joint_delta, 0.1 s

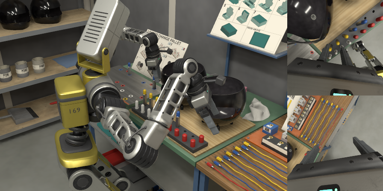R joints 159 89 -111 113 -96 115 -134, 338 -475 365, 43 -25 -87, -50 -86 0, 110. L joints 117 52 -100 120 103 -84 32, 395 172 229, 18 -8 -98, -57 -82 -4, 36. Torso joints 355. Base. Camera -184 -1278 954, 29 84 -47, 94 -33 -2

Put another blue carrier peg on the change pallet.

R500500500500500500500500 L470384482433513526505500 B500500500
